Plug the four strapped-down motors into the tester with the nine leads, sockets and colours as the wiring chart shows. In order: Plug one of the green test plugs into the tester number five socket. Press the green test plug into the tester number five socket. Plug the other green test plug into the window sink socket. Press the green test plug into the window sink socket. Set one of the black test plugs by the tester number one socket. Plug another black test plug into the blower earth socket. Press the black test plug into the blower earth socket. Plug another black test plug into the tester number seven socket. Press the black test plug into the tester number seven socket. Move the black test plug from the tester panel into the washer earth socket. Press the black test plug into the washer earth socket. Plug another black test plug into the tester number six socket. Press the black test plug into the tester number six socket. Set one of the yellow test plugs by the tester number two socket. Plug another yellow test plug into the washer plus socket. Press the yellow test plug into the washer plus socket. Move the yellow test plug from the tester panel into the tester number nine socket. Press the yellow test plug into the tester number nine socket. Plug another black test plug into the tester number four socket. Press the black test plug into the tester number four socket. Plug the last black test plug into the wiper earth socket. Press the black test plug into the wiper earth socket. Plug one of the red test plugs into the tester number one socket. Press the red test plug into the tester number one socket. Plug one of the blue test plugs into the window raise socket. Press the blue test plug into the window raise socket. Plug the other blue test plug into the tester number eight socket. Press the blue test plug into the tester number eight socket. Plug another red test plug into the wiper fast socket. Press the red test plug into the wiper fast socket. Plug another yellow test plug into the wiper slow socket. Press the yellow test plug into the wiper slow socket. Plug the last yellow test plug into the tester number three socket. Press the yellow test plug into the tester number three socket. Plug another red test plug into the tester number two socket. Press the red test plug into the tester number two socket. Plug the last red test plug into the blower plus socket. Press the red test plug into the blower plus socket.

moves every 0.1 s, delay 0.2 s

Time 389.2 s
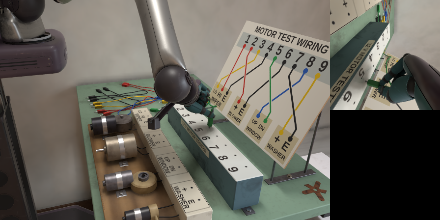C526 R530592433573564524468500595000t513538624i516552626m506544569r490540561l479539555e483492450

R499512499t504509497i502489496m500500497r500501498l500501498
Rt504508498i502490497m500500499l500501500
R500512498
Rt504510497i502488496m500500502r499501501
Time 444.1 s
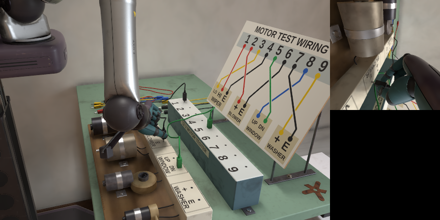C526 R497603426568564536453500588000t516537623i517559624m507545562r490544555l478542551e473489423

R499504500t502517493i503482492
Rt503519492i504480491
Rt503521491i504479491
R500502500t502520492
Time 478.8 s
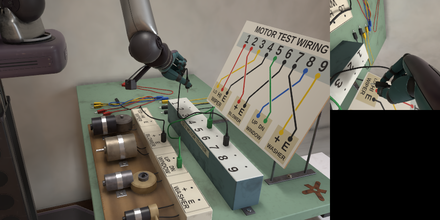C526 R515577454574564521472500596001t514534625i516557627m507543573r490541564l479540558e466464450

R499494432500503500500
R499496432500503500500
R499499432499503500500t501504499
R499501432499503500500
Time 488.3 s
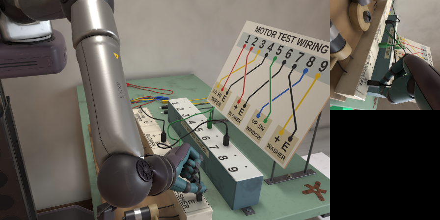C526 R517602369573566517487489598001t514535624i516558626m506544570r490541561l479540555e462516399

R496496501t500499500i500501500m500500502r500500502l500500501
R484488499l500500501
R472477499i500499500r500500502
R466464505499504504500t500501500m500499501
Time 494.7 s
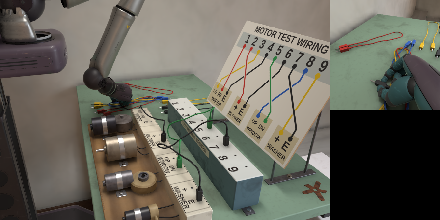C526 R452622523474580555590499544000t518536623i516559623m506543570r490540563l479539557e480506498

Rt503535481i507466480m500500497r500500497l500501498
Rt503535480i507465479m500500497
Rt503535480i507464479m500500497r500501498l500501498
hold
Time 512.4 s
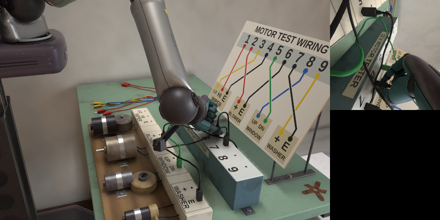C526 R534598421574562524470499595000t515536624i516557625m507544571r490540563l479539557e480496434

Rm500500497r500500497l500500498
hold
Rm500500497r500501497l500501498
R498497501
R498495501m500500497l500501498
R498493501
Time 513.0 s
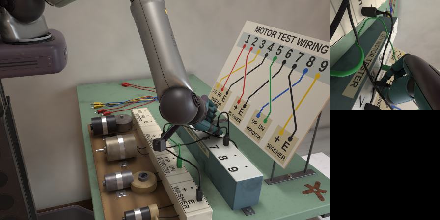C526 R534598421574562524470499595000t515536624i516557625m507544566r490540558l479540553e480496434

R499492500m500501498r499501499l500501499
R499492500
R499492500
R499491501m500500499r500502499l500501499
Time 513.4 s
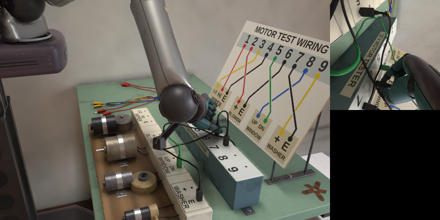C526 R534596421574562524470499595000t515536624i516557625m507545564r490541557l478541552e480495434

R498490501
R499485501
R499482500
R499486500
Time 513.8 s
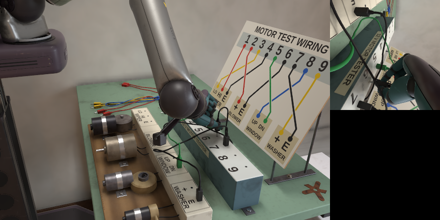C526 R534593421575562524470499595000t515536624i516557625m507545563r490543556l478542551e479492435

hold
hold
hold
hold
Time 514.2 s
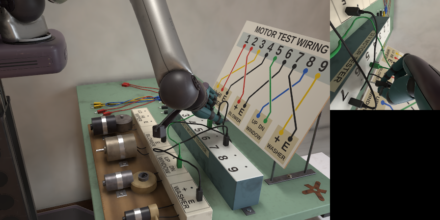C526 R534589421575562524470499595000t515536624i516557625m507545563r490543556l478542551e479490436

hold
hold
R499508501
R499516501
R499517501
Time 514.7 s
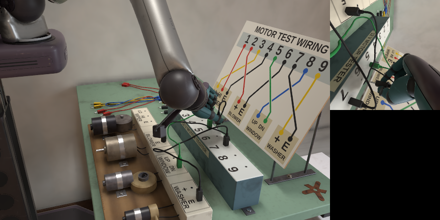C526 R534589421575562524470499595000t515536624i516557625m507545563r490543556l478542551e479490435

R499511501
R499507501
R499505500
R499504500
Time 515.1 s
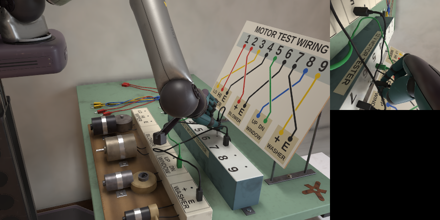C526 R534594421574562524470499595000t515536624i516557625m507545563r490543556l478542551e480494434

hold
hold
hold
R499499500
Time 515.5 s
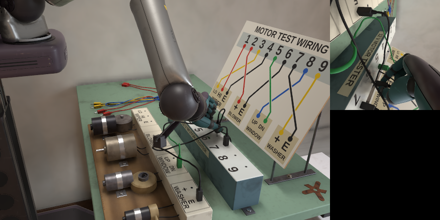C526 R534596421575562524470499595000t514536624i516557625m507545563r490543556l478542551e480495434

R499498499
R499499498
R499500498
R499501499
R499502500
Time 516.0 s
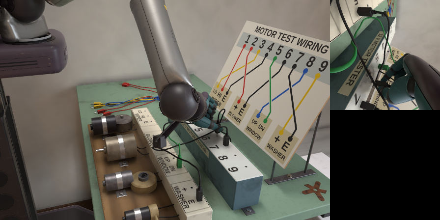C526 R534596421574562524470499595000t515537624i516558625m507545563r490543556l478542551e480495434

R499503500
R499503500
R499504500
R499504500499500500500
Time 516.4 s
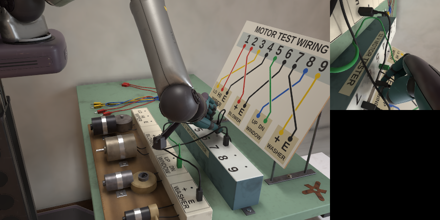C526 R534596421575562524469499595000t515537624i516558625m507545563r490543556l478542551e480495434

hold
R499502500
hold
hold
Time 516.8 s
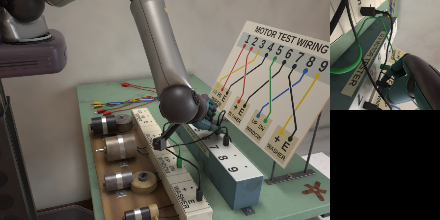C526 R534597421575562524469500595000t514537624i516558625m507545563r490543556l478542551e480496434

Rt503521491i504479491m500500501r500500501l500500501
R499500500t502511496i502489496m500500502r500499502l501498504
Rt501499500i500500499m499499506r500499505l501498506
R499498500t501495501i500504501m499499510r500498505l501498507
R499493501t501494501
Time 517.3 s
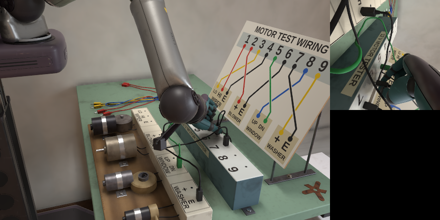C526 R534597421575562524469500595000t514537624i516559625m507545564r490542557l478541553e480496434

R499486502m500500505r500500502l500499503
R499483502t500498500m500500502r500500502
R499484502r500500502
R499489501m500500501r500500502
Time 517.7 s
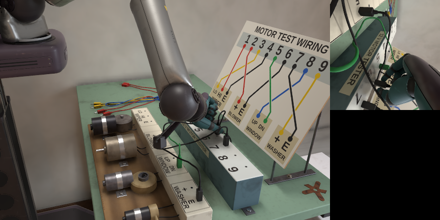C526 R534595421575562524470500595007t515531624i516562626m506544573r490541562l478539559e480493435

Rr500500502
hold
Rr500499501
Rr500499501
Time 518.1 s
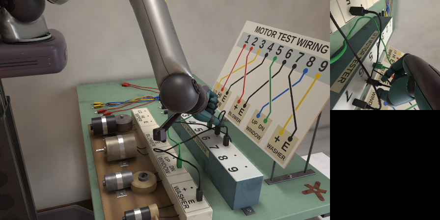C526 R534591421574562524470500595007t515531624i516562626m506544574r490541565l478539559e479491435

hold
Rt500504500i500493499
hold
Rt500504500
Rt500504500i501496500
Rt500504500i501496500
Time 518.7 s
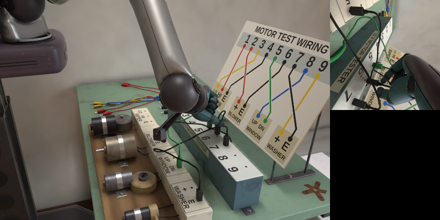C526 R534591421575562524470500595000t515535624i516556625m506544574r490540566l478539559e479491435

Rt500504500
Rt500502499i500498499
Rt501507498i501492498m500500499r500500499l501500499
Rt501512496i502488496m500500497r500500497l501500497
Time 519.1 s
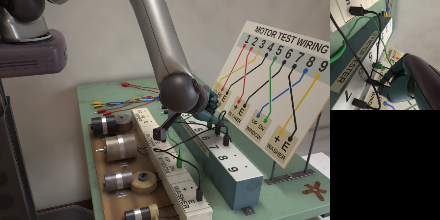C526 R534591421575562524469500595000t515537625i517555626m506544574r490540566l478539559e479491435

Rt501514496i502486495
Rt501514495m500500497r500500497
Rm500500497r500500497l501501497
R499502500t501511497i502489496m500500497
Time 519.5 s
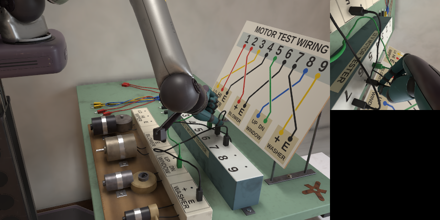C526 R534591421575562524470500595000t515538624i516553626m506544571r490540562l479539556e479491435

R499504500t501508498i502492497m500500497r500500497
R498507499t501509497i502491497m500500497r500500497l500500498
R498509499t502511496i502489496m500500497
R498510499t502513496i502486495m500500497r500501498l500501498
R499510499t503514495i502484494m500500497l500501499
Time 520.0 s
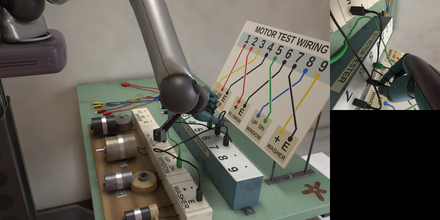C526 R534592421575562524469500595000t514538624i517554626m506544567r491540559l479540553e480492435

R499511499t504515495i503483493r499501499l500501499
R499512499t504516494i503481492m500501498r499501499
R499509499l500501499
Ri501481492r500501499
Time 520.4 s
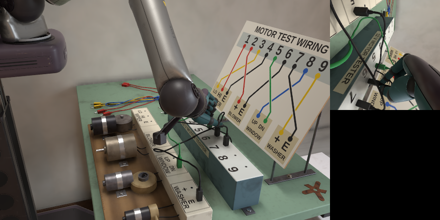C526 R534594421575562524469500595000t512540624i517554626m506544564r490541557l479541552e480494434

Ri495486493r500501499
Rt504513496i496491496
Rt507513496i502488495m500500501r500501500l500500501
Rt508513496i503485494
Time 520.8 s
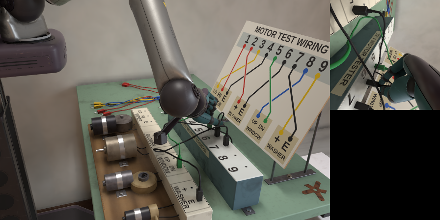C526 R534594422575561525469499595000t508541623i517552625m506545563r490542556l478542551e480494434

hold
R498505499t508508497i502491496m500500502r500499502l500500501
R498502500t506497500i499502499m500500506r500499504l500499503
R498500500t506490501i498510500m500498509r500498508l500498504
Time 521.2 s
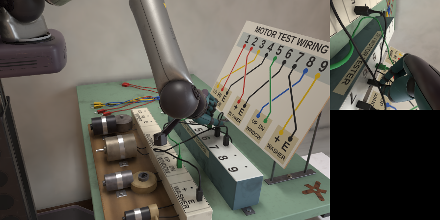C526 R534594422575561525469500595000t509541623i519552625m506545564r490543557l478542552e480494434

R498498500t506489502i497512501m500499508l501498506
Rt505491501i497512501m500499504
Rt501496500i498506500m500500502r500500502l501499503
R498498501t500499500i500501500
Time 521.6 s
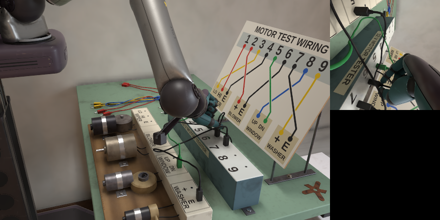C526 R534594421574562524470500595006t515531624i516562625m506543573r490540564l478539557e480493435

R496497500t499501500r500500501l500500501
R485488496
R471478494500500501500
R460474504498502507500
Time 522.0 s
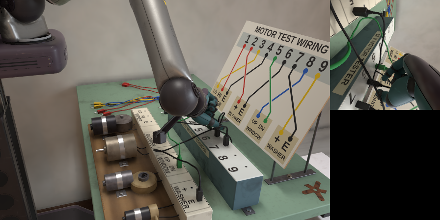C526 R533593422574562524470500595010t515529624i515564626m506543574r490540566l479539559e479492435

R455477520496503514500
R454486538495504519500
R454495548494505522500
R454502552494505523500
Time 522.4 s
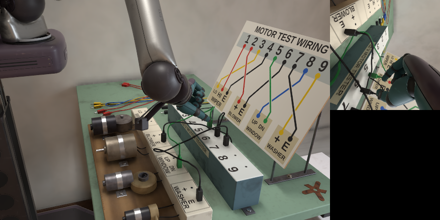C526 R520586424569570520472500596009t515530624i515564626m506543574r490540566l479539560e476479443

R454506554494505524500
R455508554495505524500
R456509554495505524500
R457510553496505524500
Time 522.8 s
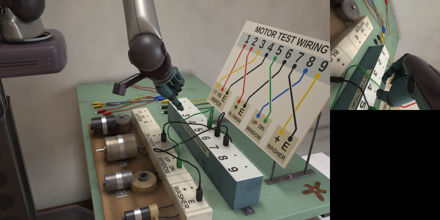C526 R504587441549587511478500598009t515530624i515564626m506543574r490540566l479539560e472470461

R457511554496504523500
R457512554497505523500
R457512553497505524500
R457513553497505524500
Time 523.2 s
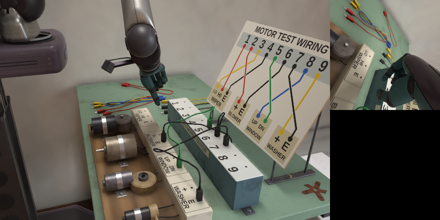C526 R489591459524597504484500599009t515530624i515564626m506543574r490540566l479539560e468466476

R458514552497505524500e493508541
R458515553498505524500e494511539
R459515552498505523500e496515536
R458517552499505523500e498517533
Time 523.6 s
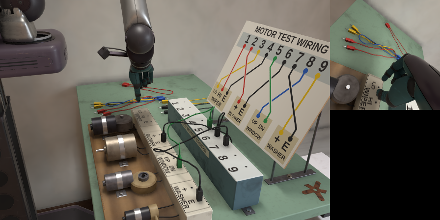C526 R473596477496600500490500599009t515530624i515564626m506543574r490540566l479539560e466468490

R459518551499505523500
R459520551500505524500
R460522550500505524500
R462524547500505522500
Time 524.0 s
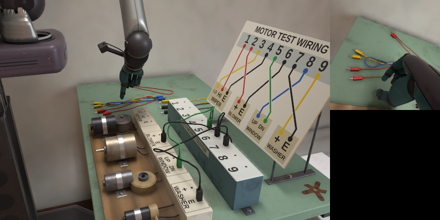C526 R458602495469595498496500600009t515530624i515564626m506543574r490540566l479539560e465475500

R465526542500505520500
R473527532501504518500
R480527523501504515500
R489519512
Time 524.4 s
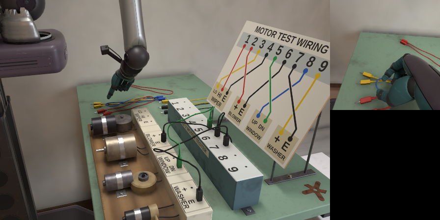C526 R445610511445584500501501600009t515530624i515564626m506543574r490540566l479539560e468487508

R494510505501502504500
hold
hold
hold
